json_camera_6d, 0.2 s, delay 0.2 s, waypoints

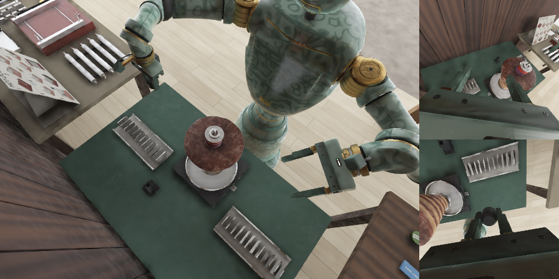R -209 -206 815, -2 43 90, -74 -62 28, 31. L 200 90 540, -83 32 46, -12 -90 41, 80. Base. Camera 1018, 3 -43 -90
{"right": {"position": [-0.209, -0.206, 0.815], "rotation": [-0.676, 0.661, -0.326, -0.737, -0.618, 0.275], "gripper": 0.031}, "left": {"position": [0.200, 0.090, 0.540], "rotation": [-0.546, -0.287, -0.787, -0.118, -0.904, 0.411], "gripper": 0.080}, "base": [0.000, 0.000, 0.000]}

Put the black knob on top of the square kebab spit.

{"right": {"position": [-0.149, -0.172, 0.763], "rotation": [-0.301, 0.858, -0.417, -0.954, -0.278, 0.115], "gripper": 0.024}, "left": {"position": [0.200, 0.089, 0.540], "rotation": [-0.545, -0.281, -0.790, -0.129, -0.903, 0.411], "gripper": 0.080}, "base": [0.000, 0.000, -0.001]}
